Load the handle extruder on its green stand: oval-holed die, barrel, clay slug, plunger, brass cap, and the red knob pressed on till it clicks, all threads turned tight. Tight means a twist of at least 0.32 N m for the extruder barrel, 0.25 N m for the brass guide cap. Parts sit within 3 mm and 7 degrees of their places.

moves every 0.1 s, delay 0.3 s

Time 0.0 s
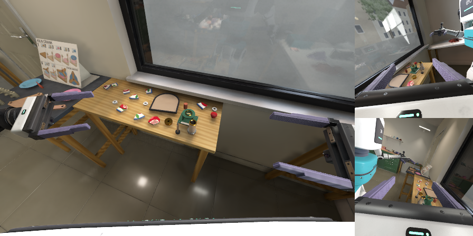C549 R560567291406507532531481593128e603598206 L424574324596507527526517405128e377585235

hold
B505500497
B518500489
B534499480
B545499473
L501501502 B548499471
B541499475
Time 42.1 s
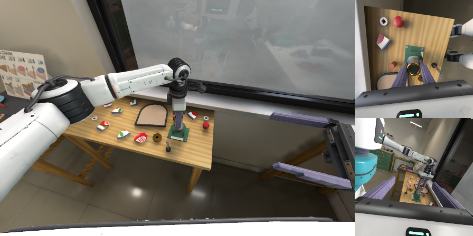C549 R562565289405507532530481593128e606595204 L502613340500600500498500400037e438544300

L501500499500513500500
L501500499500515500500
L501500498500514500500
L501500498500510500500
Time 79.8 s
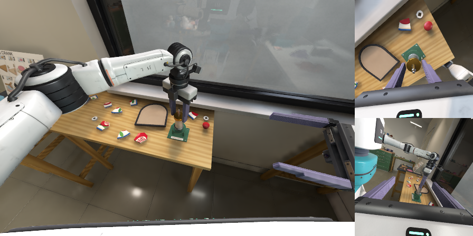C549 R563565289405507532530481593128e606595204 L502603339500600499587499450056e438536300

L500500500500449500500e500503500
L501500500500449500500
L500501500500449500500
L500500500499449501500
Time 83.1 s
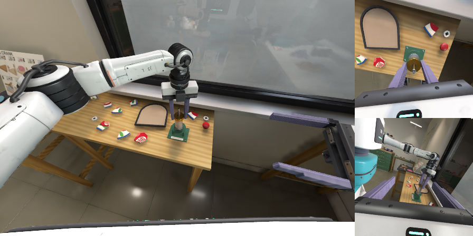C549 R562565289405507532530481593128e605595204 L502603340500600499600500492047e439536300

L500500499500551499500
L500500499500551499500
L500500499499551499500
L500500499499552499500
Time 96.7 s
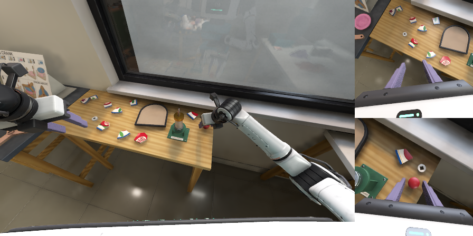C549 R541632351493590543599500517058e596589269 L408586313485591539594500535058e364533234

R500500500500500500490
R500500500500500500490
R500499500500500500490
R499493499
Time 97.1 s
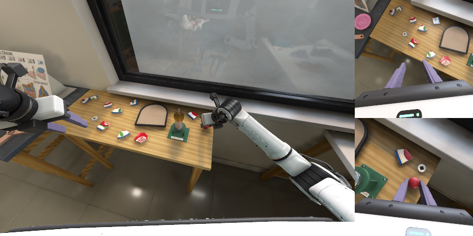C549 R541632351493590543599500517037e596589269 L408586313485591539594500535058e364533234

R497484498500499500500
R492474496500497500500
R487466494500496500500
R482460491499494500500
R479458489499493500500e497480523
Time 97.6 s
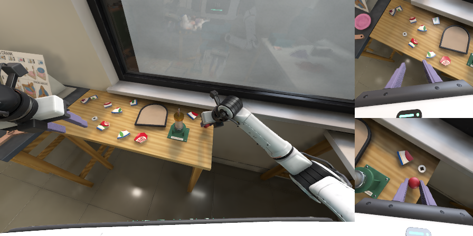C549 R539626350492590543598500519037e596588271 L408586313485591539594500535058e364533234

R476458488499493500500e501472526
R475459487500493500500e500468526
R474459486500492500500e496469524
R473460486499492500500e494466524
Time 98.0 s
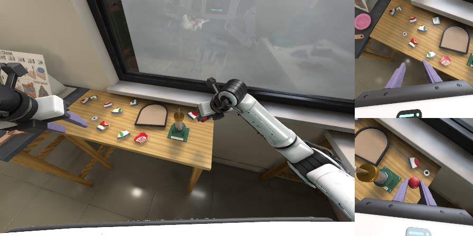C549 R530608345488590541596500528037e595580280 L408586313485591539594500535058e364533234

R471462486499492501500e494460524
R471463485500493501500e494457522
R472467485500494501500e491458519
R473473486500495500500e487469515
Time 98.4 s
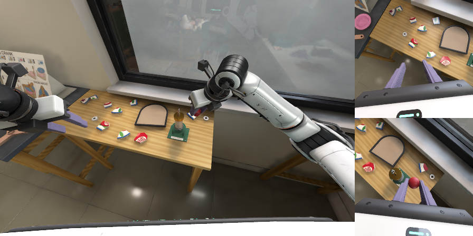C549 R519591339484590540592500539037e593564290 L408586313485591539594500535058e364533234

R479486489500496500500
R487498493
R494503497
R498502499
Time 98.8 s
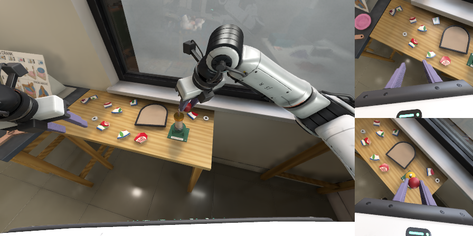C549 R508580333481590539589499546037e588551297 L408586313485591539594500535058e364533234

hold
hold
R497501506
R495502512
R493505517
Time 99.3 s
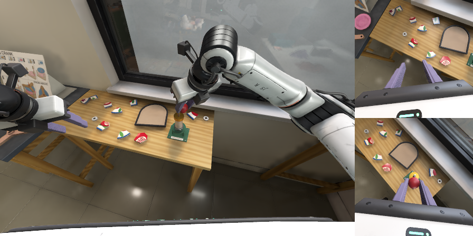C549 R506580332480590538589500546037e587552297 L408586313485591539594500535058e364533234

R492508519
R494510513
R497511505
R499510502
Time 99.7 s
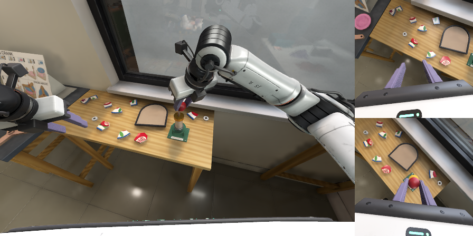C549 R504582338481590538589500546037e583552298 L408586313485591539594500535058e364533234

R500509501
R501510500
R501512500
R501517500
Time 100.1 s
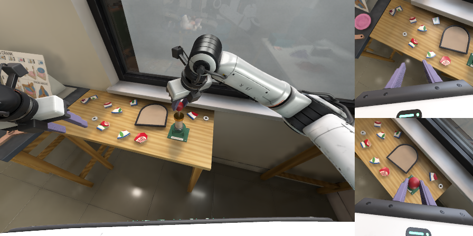C549 R502587340480590538589500546037e583554298 L408586313485591539594500535058e364533234

R501522500
R501525500 L500501501500500500500
R501527500
R501528500
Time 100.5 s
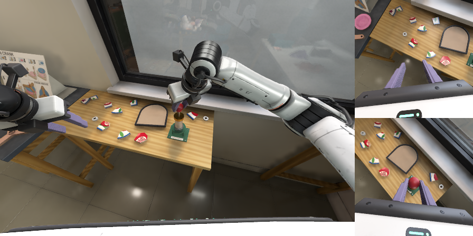C549 R502588341479589540589500546037e584555298 L408586313485591539594500535058e364533235

R501527500
R501522500
R501517499
R501512500
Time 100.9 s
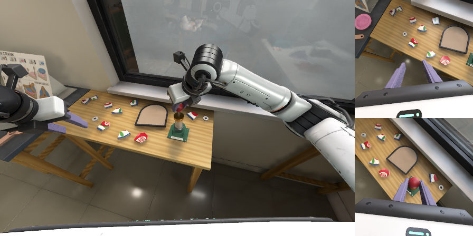C549 R502588342478588542589500546037e585556298 L408586313485591540594500535058e364533235

R501507500
R501506499
R501506499
hold
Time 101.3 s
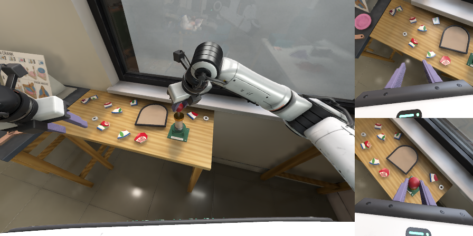C549 R502587341479589540589500546037e584555298 L408586313485591540594500535058e364533234

hold
R501505499498500499530 L500501501
R501503499
hold
R501504499
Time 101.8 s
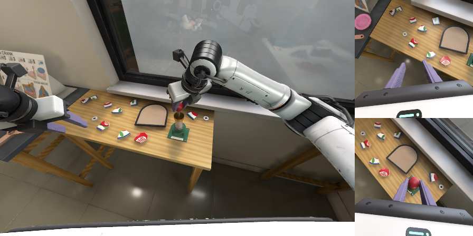C549 R502587341479589539589500546037e584555297 L408586313485591540594500535058e364533234

R501508499496500497500
R500512500492500496500
R500514499489500494500
R500516499487500493500
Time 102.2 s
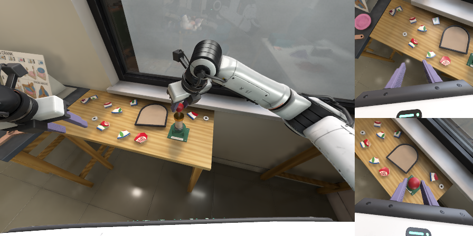C549 R502589340481591537589500546066e583555298 L408586313485591539594500535058e364533234

R500516499486500493500
R501516498486500493500
R501515498488500493500e481492505
R500513499490500494500e483488505
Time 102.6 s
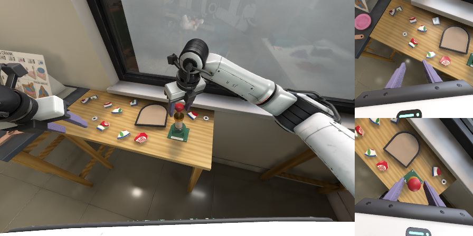C549 R502596340490598519589500546067e575553300 L408586313485591539594500535058e364533234

R500510499492500496500e487492503
R500508500494500497500
hold
hold
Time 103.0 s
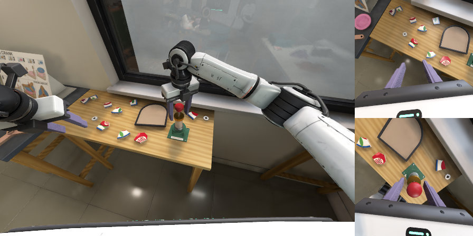C549 R502601339499600503589500546067e568549302 L408586313485591539594500535058e364533234

R500500500500500500500
hold
hold
R500500500500500500460
R500500500500500500460
